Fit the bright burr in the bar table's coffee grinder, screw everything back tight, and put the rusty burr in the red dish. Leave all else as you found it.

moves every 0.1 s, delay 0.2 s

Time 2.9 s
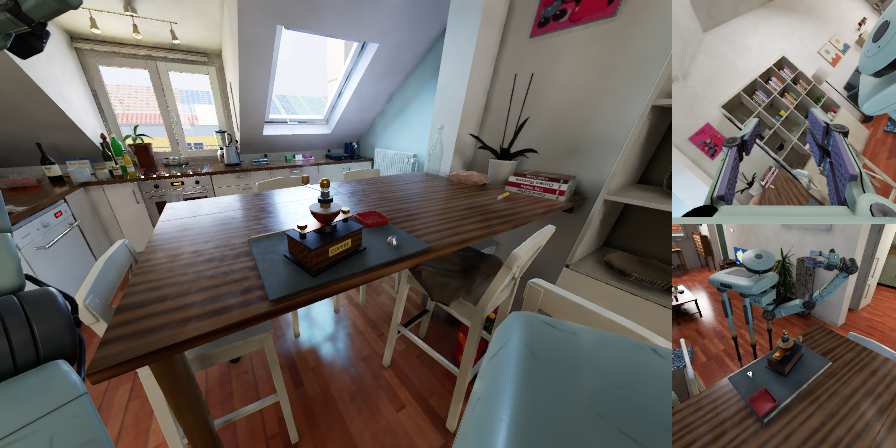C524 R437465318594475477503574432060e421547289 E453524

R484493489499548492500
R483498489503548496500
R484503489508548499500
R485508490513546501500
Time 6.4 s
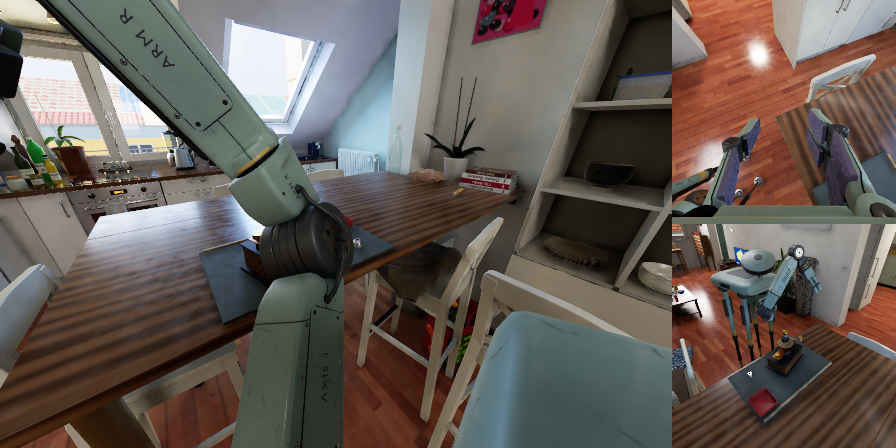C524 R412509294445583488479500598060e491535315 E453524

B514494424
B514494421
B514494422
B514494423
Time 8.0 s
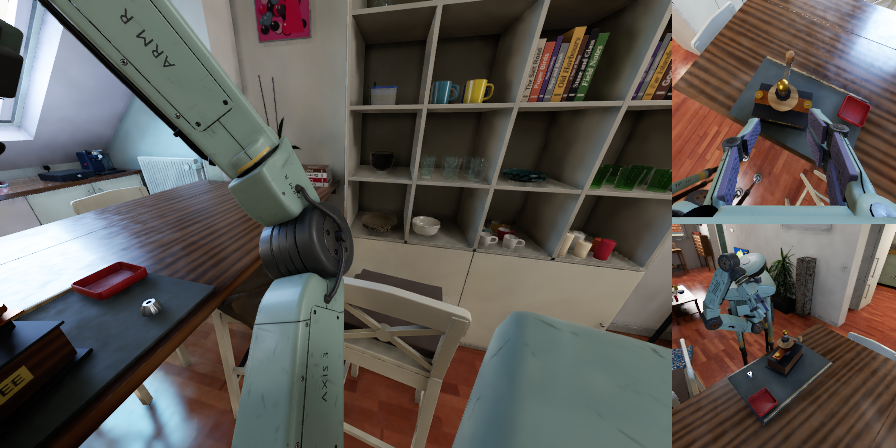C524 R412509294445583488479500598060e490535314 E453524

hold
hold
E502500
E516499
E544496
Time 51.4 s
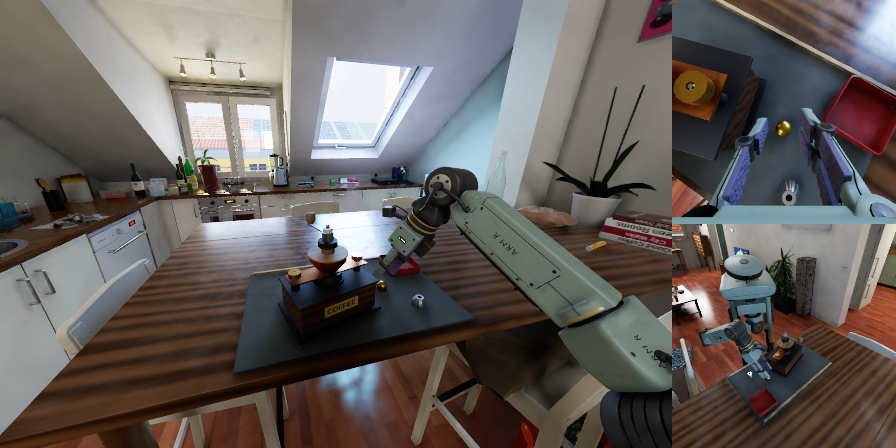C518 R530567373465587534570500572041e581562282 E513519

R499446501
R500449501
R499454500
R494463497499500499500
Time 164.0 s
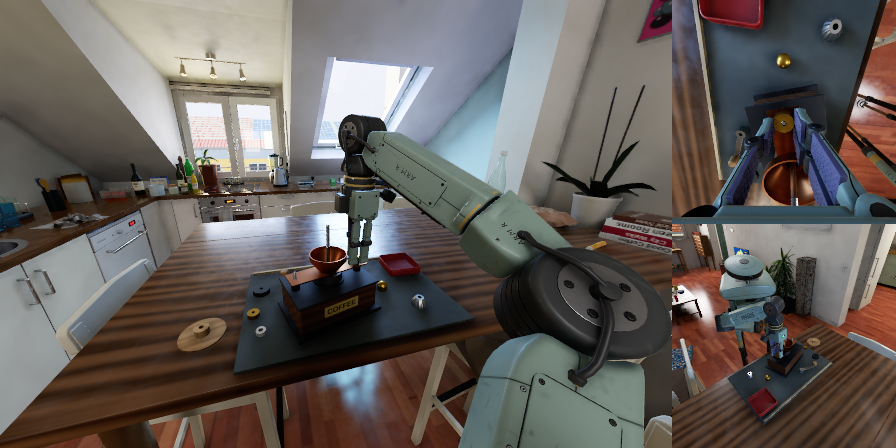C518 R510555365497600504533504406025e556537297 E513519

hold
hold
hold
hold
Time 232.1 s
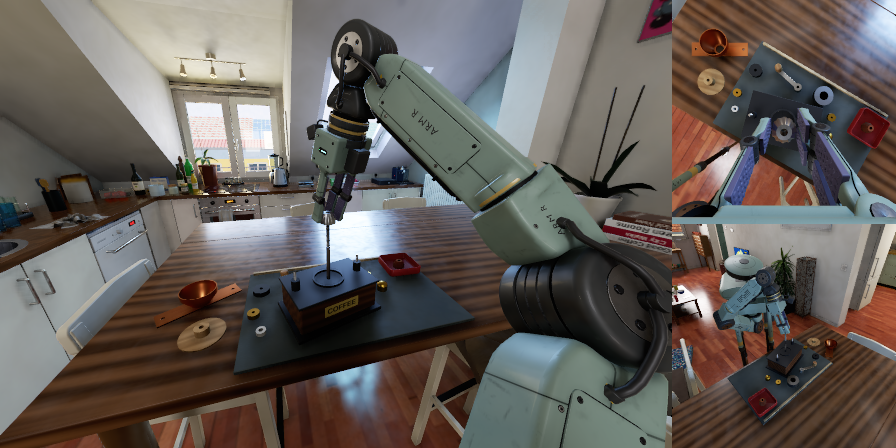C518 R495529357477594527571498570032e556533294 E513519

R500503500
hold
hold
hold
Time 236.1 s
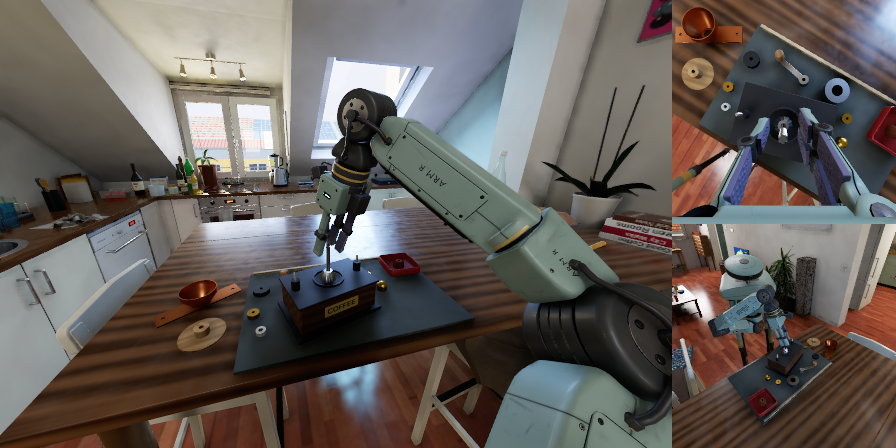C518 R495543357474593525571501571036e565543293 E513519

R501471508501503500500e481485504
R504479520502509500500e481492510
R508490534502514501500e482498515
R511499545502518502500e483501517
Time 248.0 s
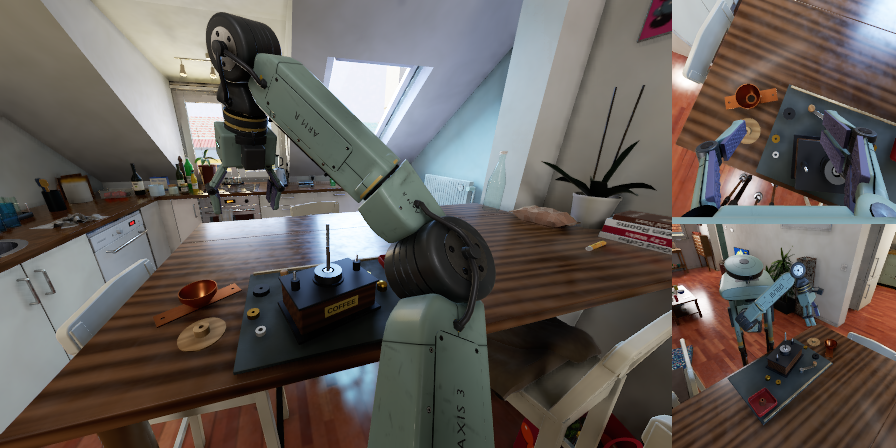C518 R452526359475591534581500559093e528533312 E513519

R452520503501493501500
R455523503501493501500
R464526503500495501500
R477529502500497501500
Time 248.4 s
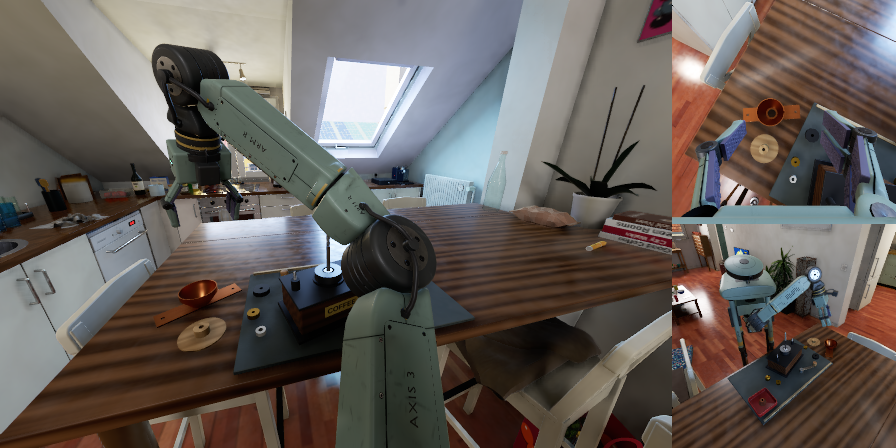C518 R430533360471590532574500567093e514535317 E513519

R489533502500498501500
R497540501
R500546501e518526512
R501547500e517525511
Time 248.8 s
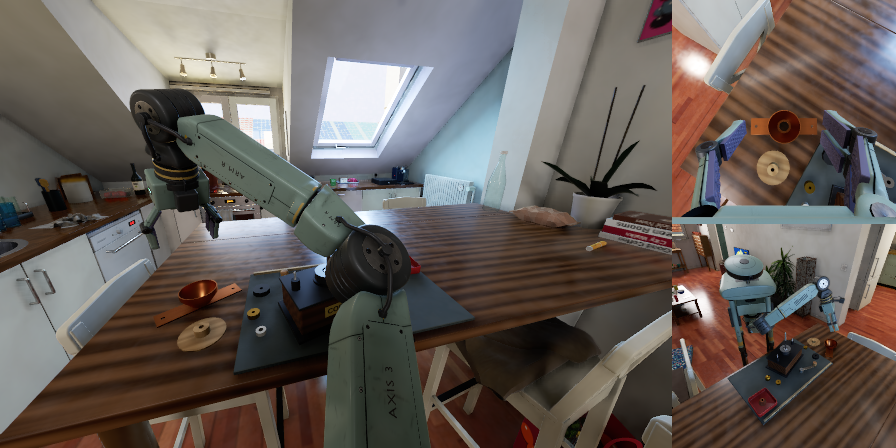C518 R419545361469590531570500571093e510540321 E513519

R501539500e513521509
R501527499
R500514500
R500505500
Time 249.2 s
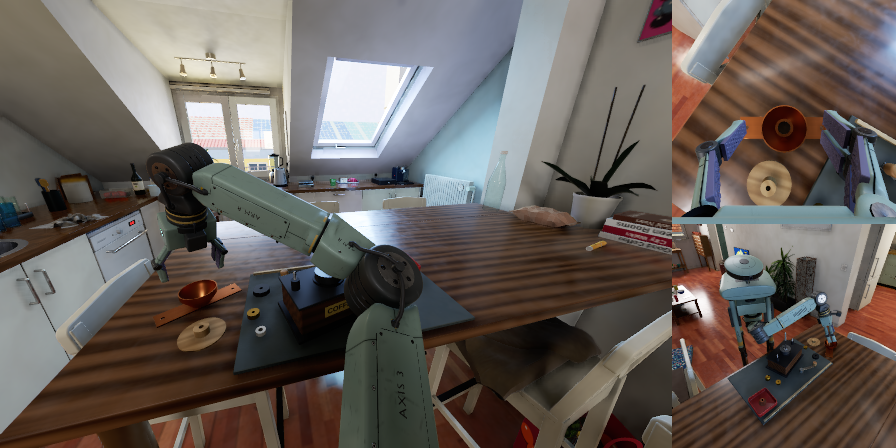C518 R419564361469590531570500572093e517550325 E513519

hold
hold
hold
R500500500
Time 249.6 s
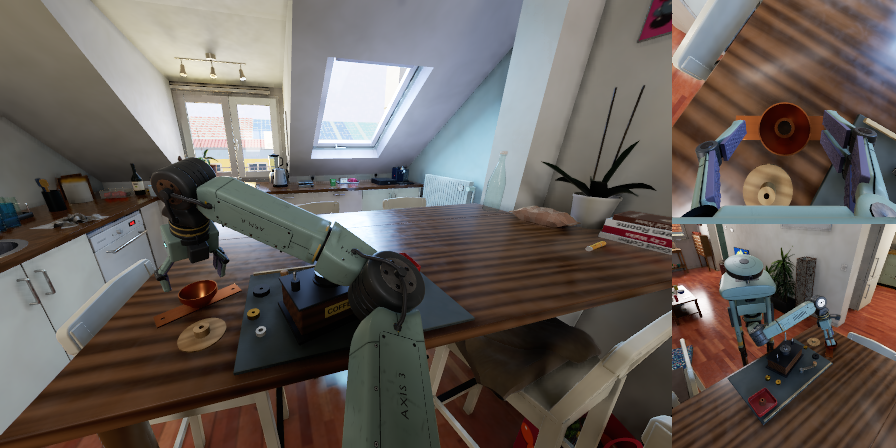C518 R419568361469590530570500572093e518552326 E513519

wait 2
R500507501
R500514501
R500518501
R500519501
R500516500
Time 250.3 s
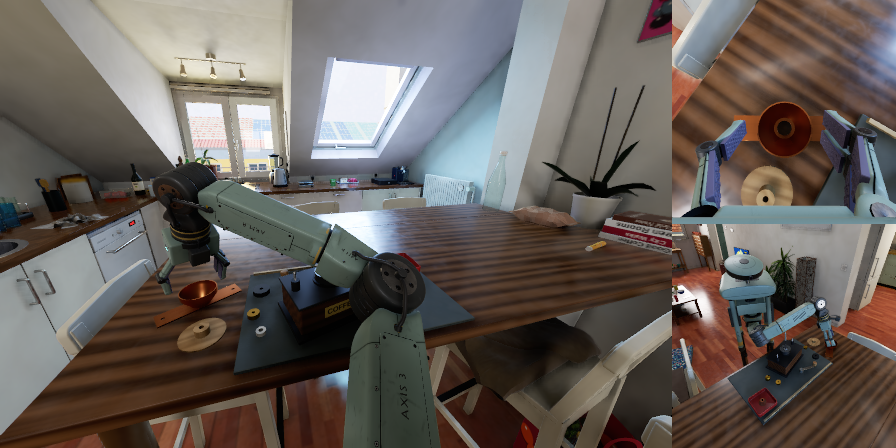C518 R419571362468590530570500572093e519554327 E513519

R500511500
R500506500
hold
hold
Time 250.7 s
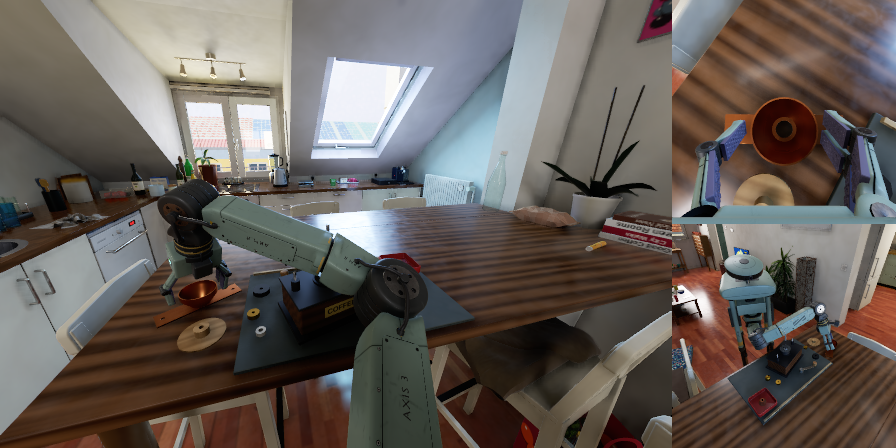C518 R419578362468590531570500572093e521557327 E513519

R501500500500500500475
hold
R500500500
hold
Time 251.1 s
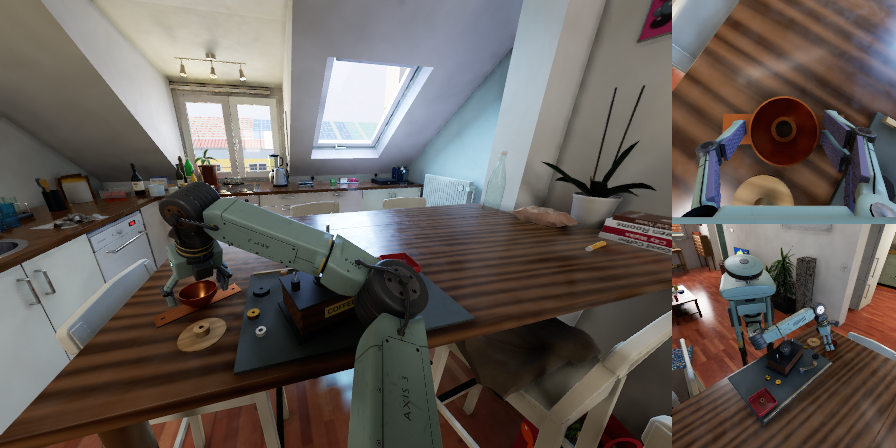C518 R419578362469590530570500572091e521557328 E513519

hold
hold
hold
hold
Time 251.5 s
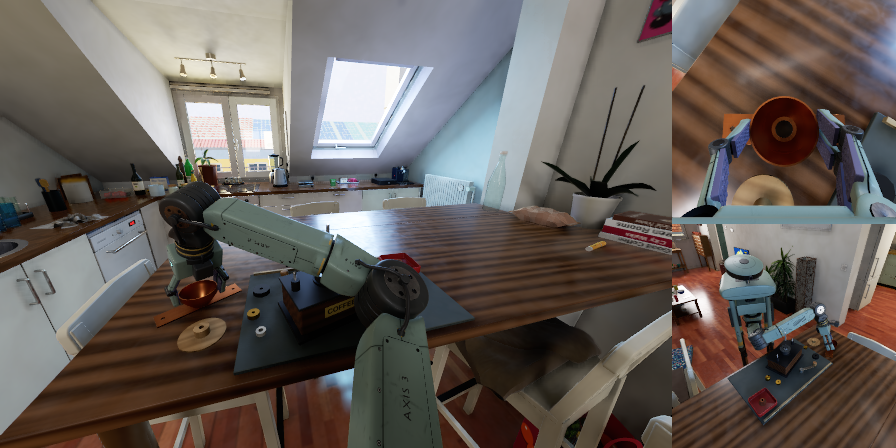C518 R419578362468590530570500572078e521557328 E513519

hold
hold
hold
hold
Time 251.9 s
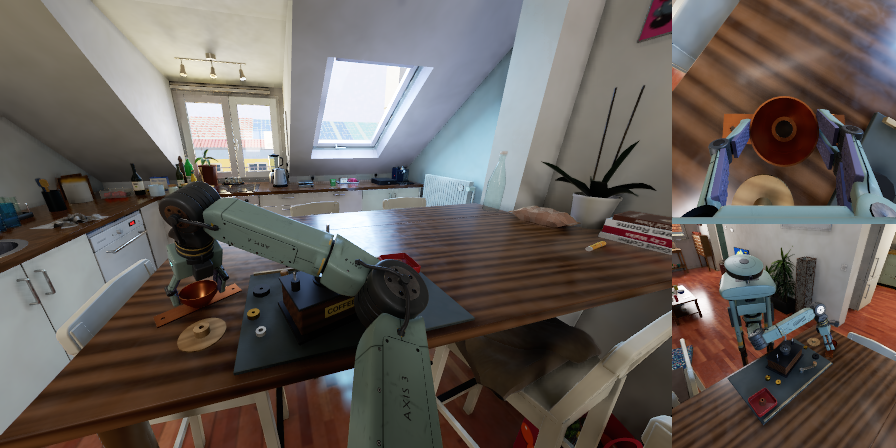C518 R419578362468590530570500572078e521557328 E513519

R500493500
R500484500
R500469499
R500456499501500500500
R500448499
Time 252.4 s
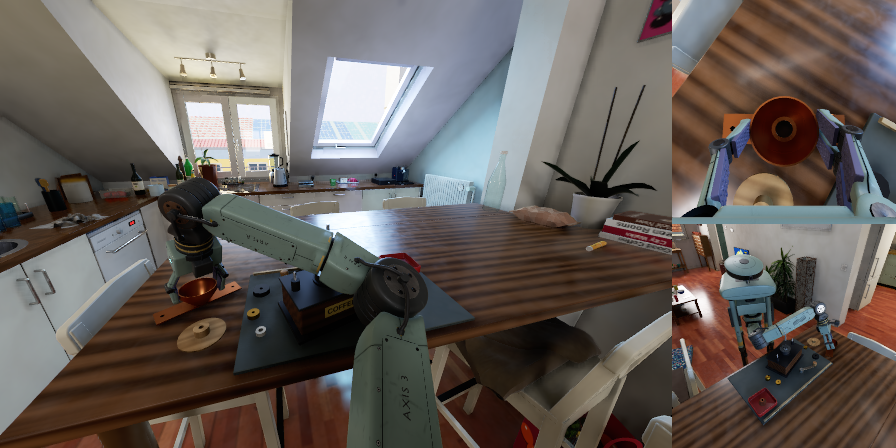C518 R419575362469590530570500571078e520555327 E513519

R499446499e481475490
R499446500e479476489
R500445500
R500450499
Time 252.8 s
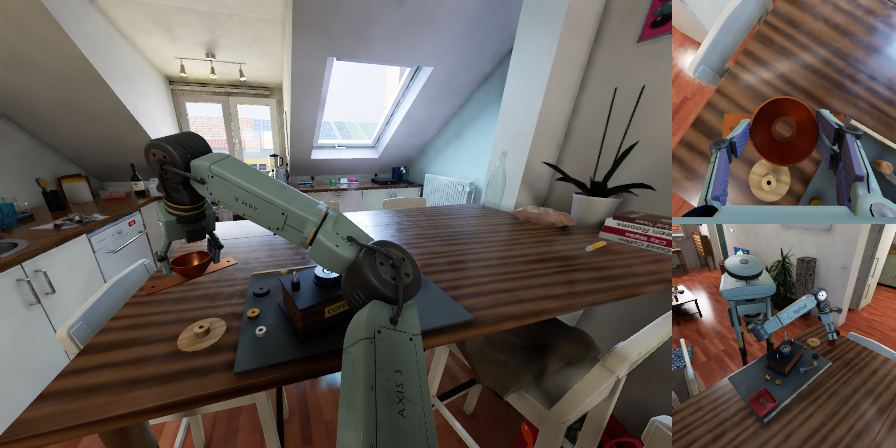C518 R419555362469590531570500572078e514545324 E513519

R502456499
R511465499502502502500e495488492
R522470498503503503500e509496497
R535475498503503502500e521499497
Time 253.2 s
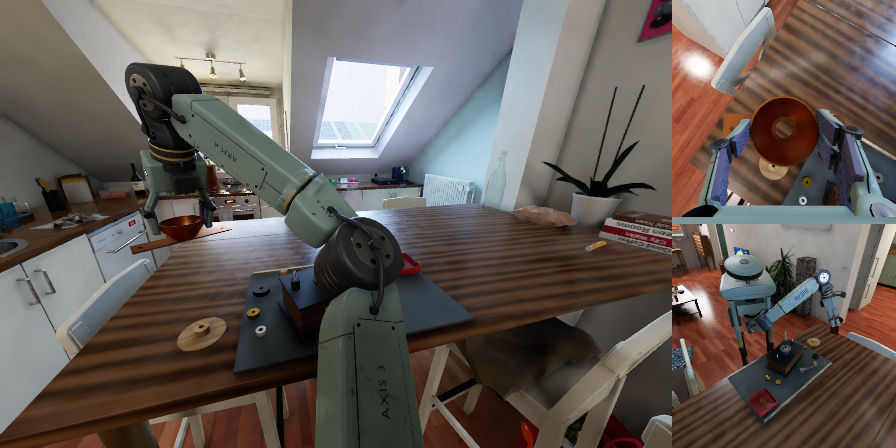C518 R420534361469590531570500572078e505535318 E513519

R545478497502504502500e528498496
R550482496501505501500
R553485496500506500500
R552488496499506500500
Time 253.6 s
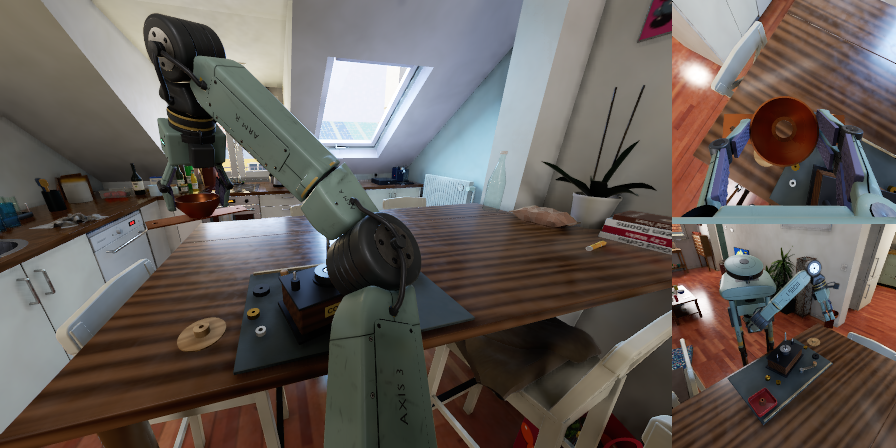C518 R433522360467587536573500568078e513533316 E513519

R552490496499505500500
R553493496500505500500e532504492
R555495496500506500500
R554498497499506500500
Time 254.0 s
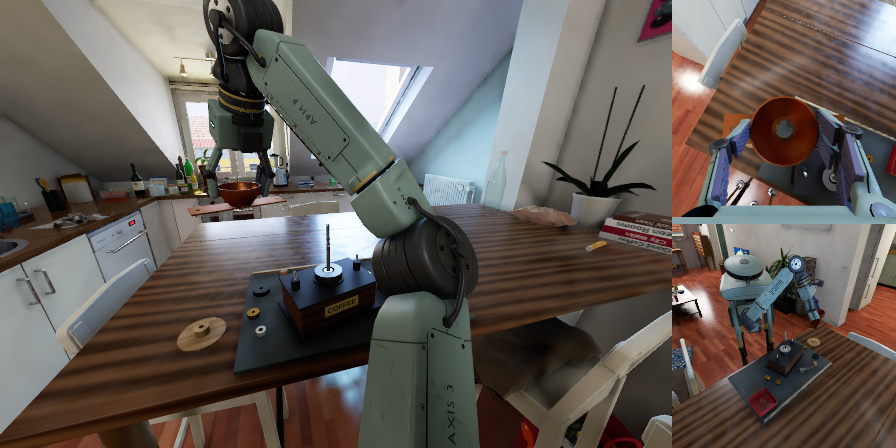C518 R455517359469587538578501562078e528533312 E513519

R554501497499505499500e536504482
R552506497498505498500e536503479
R549509497498505498500e534504479
R537515498497504498500e527507485
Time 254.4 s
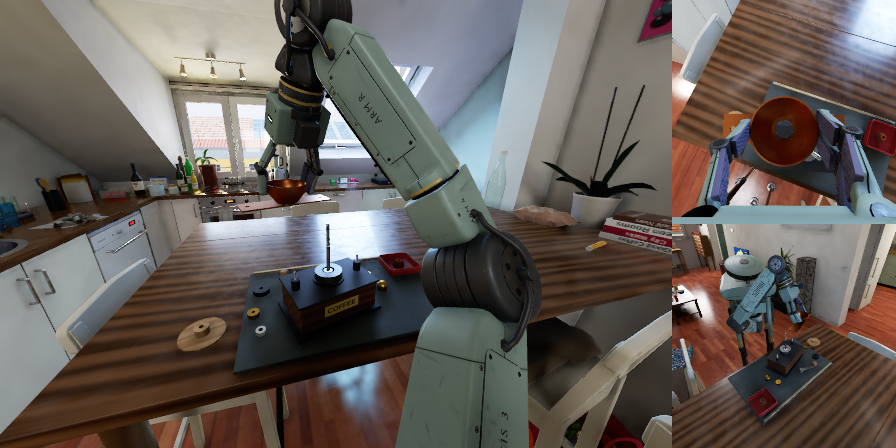C518 R479516357472587540583501556078e543535306 E513519

R523521499497503497500e520510490
R510530500e521510489
R503538500e523515490
R501542500
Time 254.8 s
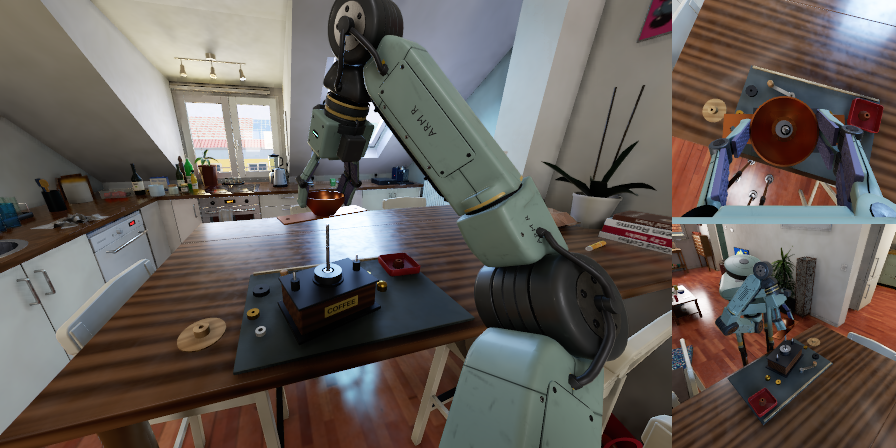C518 R495523356477589539586500550078e555538300 E513519

R500541500
R500533500
R500522499
R500511499
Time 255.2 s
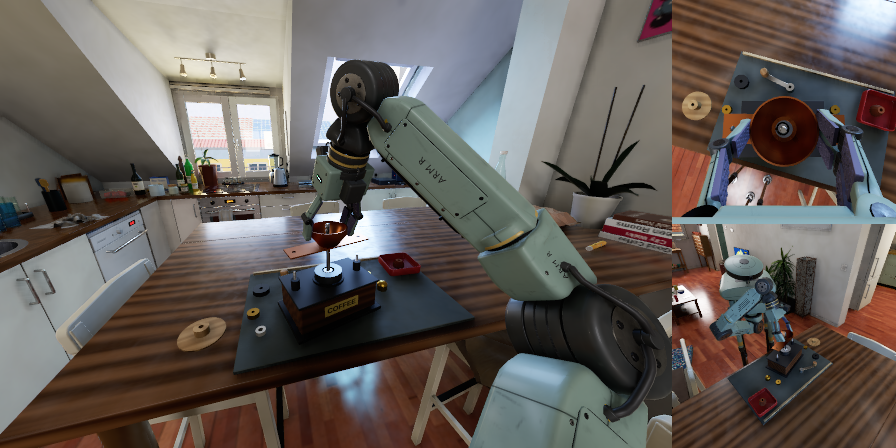C518 R496540356478590539587499550078e564547297 E513519

hold
hold
hold
hold
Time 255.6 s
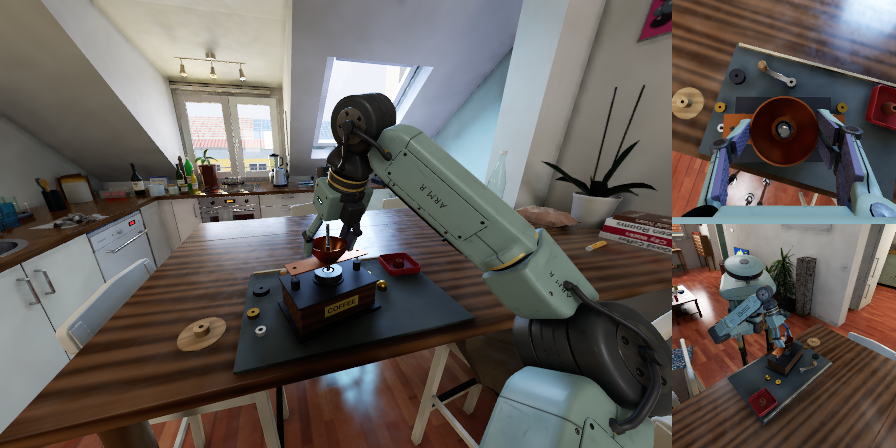C518 R496546356478590539587499550078e567551297 E513519

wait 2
R500500500499500500500
R500501500
R499502500
R500502500
R500503500
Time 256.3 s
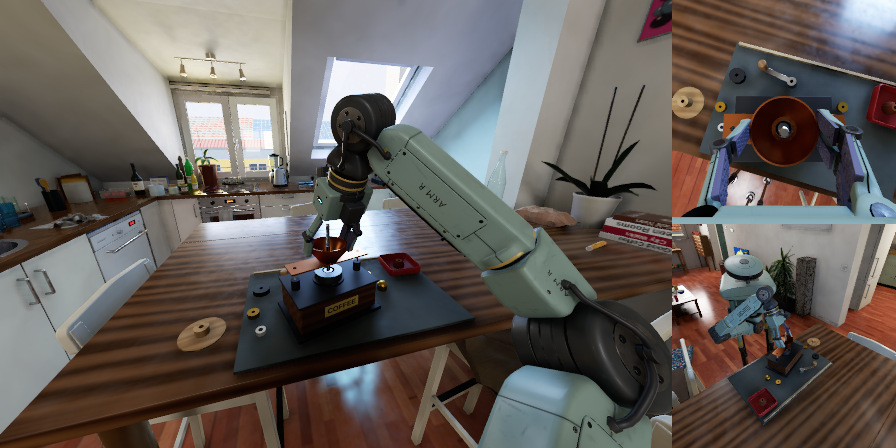C518 R495547356478590538587500550078e566551297 E513519

R500503500
hold
hold
hold
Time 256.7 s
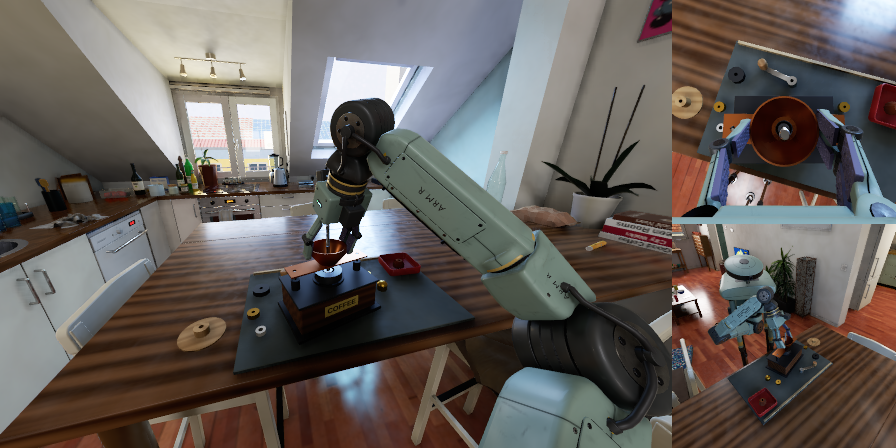C518 R495548356478590538587500550078e567552297 E513519

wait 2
R500503499
R500507499e505500494
R501508500e507498490
R501506500e506497491
R500504499e504499494
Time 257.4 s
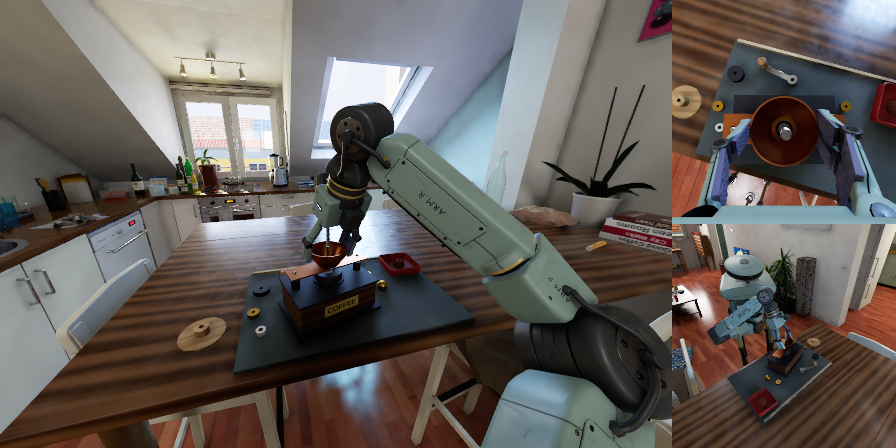C518 R495550356478590538587500550078e568552296 E513519

Re502500497
hold
hold
hold
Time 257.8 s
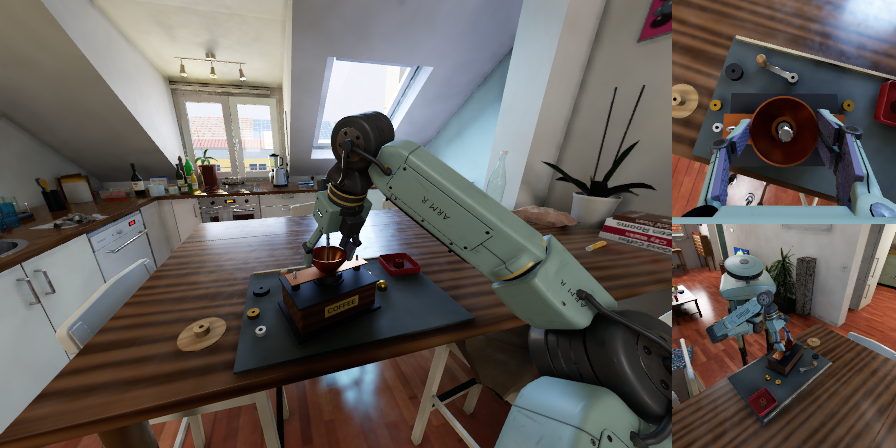C518 R495552356478590538587500550078e569551294 E513519

R500500500500500500515
hold
hold
hold
hold
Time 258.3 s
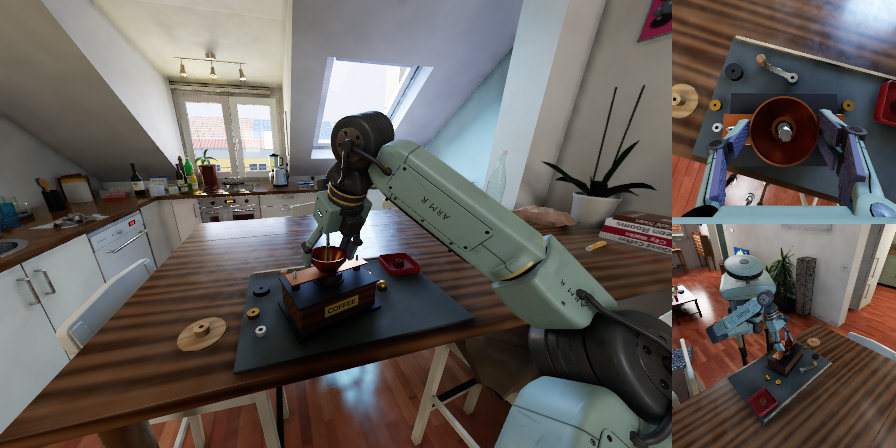C518 R495552356478590538587500550085e569551294 E513519

hold
R500496500
R500489500
R500476500
R500462500
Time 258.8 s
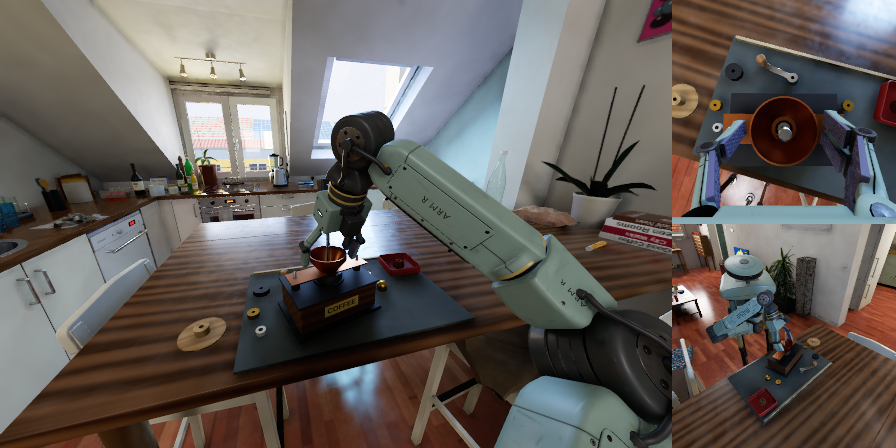C518 R495551356478590538587500550093e569551294 E513519

R500455501
R501458502500499500500
R507465508499498500460
R515475517499496499460
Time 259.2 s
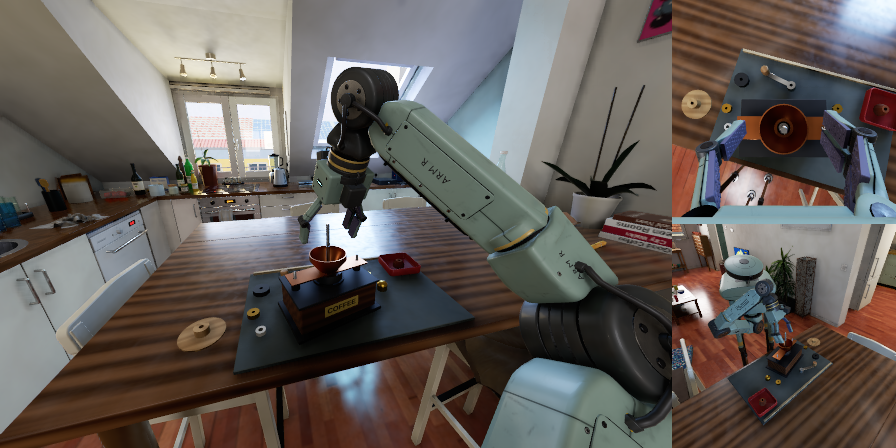C518 R495537356478590537586500550093e564542294 E513519

R523487528498493498460
R530498536497491498460
R534507541497490498460
R535515541498490497465
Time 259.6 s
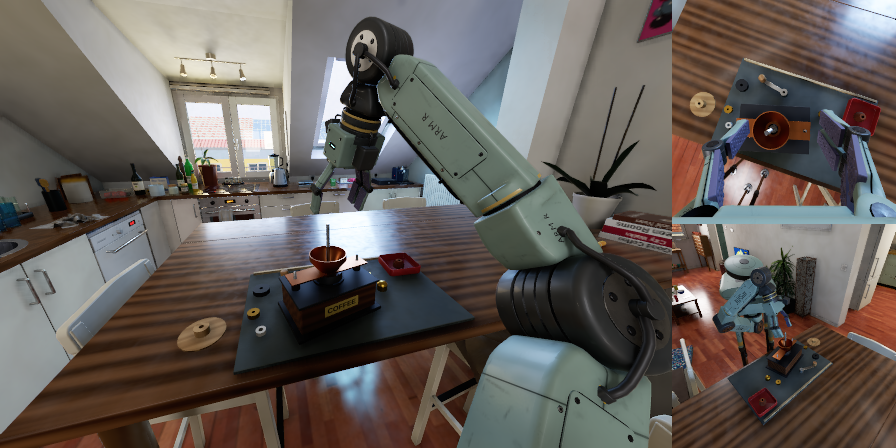C518 R501526363477591534583500556082e556536296 E513519

R533522538498491497500
R526527532498492497500
R519532522499494498500
R509535510
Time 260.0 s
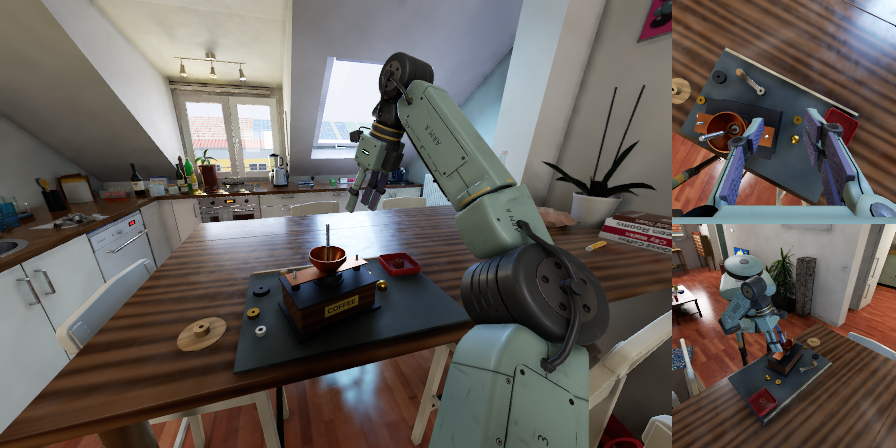C518 R516531380475593526574501567047e550538303 E513519

R504542503
R501549501e530537497
R500553500e528533494
R500552500e525525489
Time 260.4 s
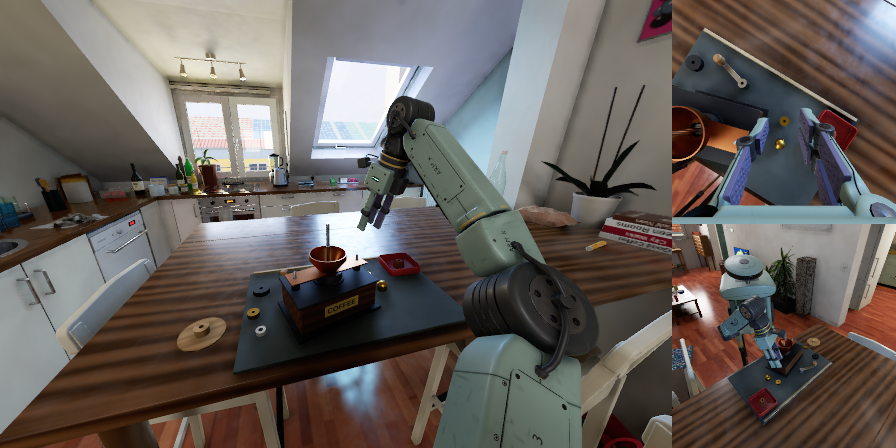C518 R521546386475594524570501571039e556547305 E513519

R500541499e519519490
R500529499
R500517500
hold
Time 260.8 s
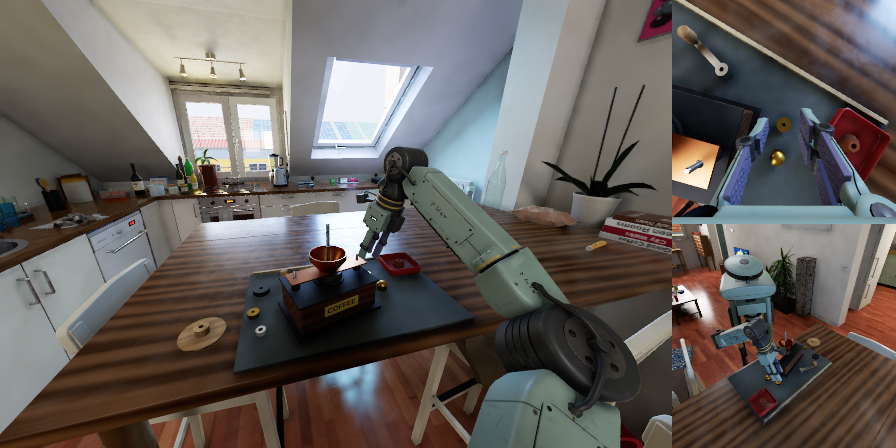C518 R521567385476594524570500571039e567559302 E513519

hold
hold
hold
hold
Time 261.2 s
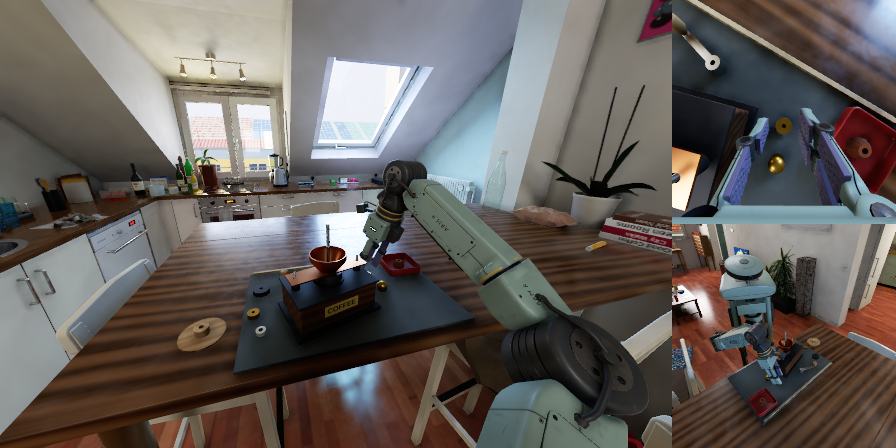C518 R521572385475594524570500571039e568562301 E513519

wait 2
R499505500
R499510500
R499513501500500499500
R500513500
R500511500
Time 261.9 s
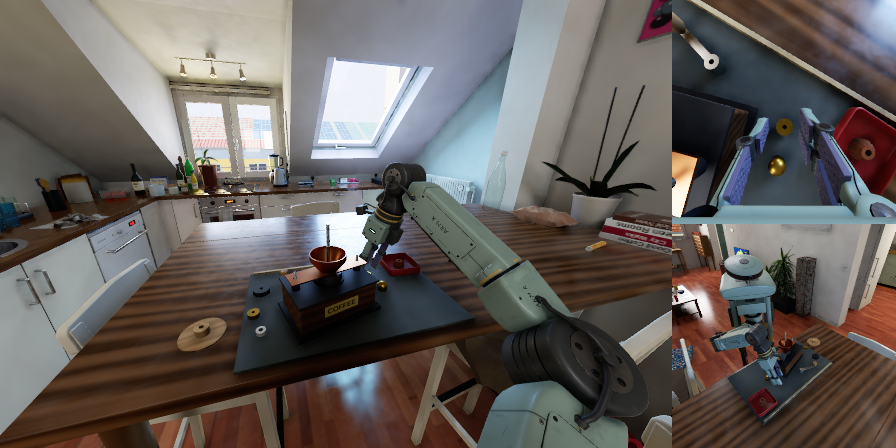C518 R520574385475594524570500571039e569563301 E513519

R500509500
hold
hold
hold
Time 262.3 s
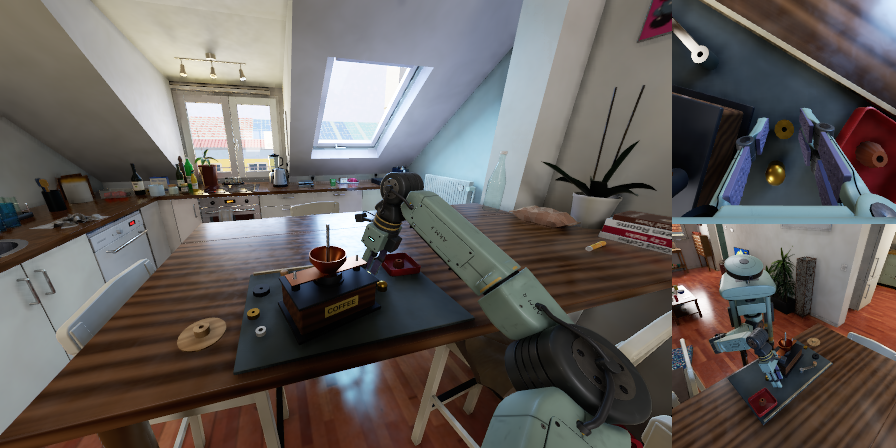C518 R520578386476594524570500571039e570565301 E513519

R500500500500500500475
hold
hold
hold
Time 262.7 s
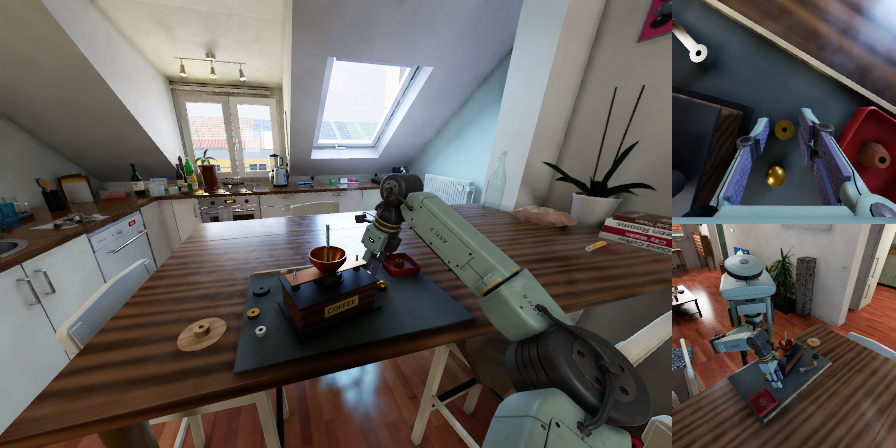C518 R520579386476594524570500571036e570565301 E513519

hold
hold
hold
hold
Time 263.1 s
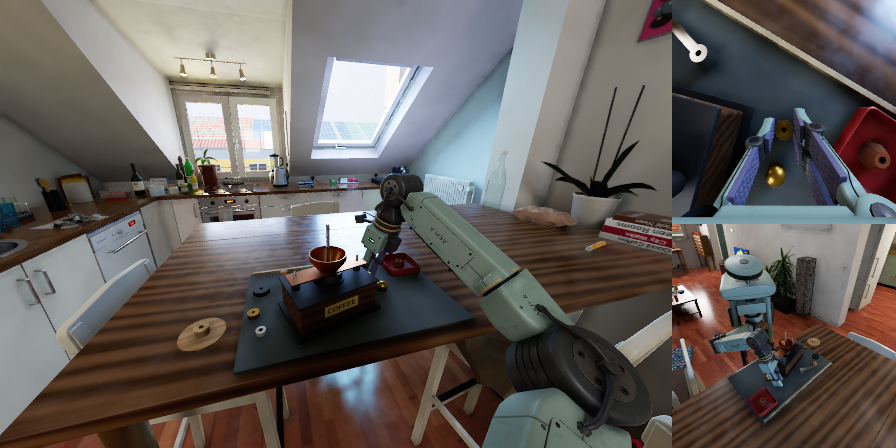C518 R520579386476594524570500571023e570565301 E513519

hold
hold
hold
hold
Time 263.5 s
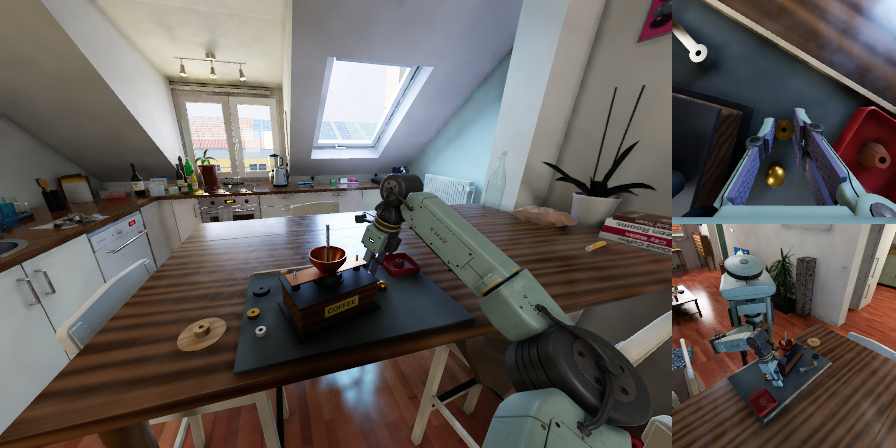C518 R520579386476594524570500571023e570565301 E513519

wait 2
R500493500
R500485500
R500471500
R500459500
R500451500
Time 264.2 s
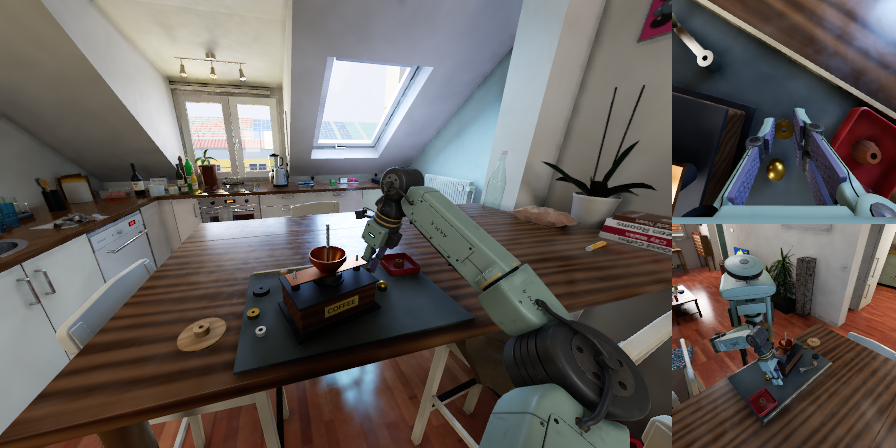C518 R520574386476594524570500571022e569563301 E513519

R499450499
R499458497501498500500
R497468493501495500500
R492477483500488500500
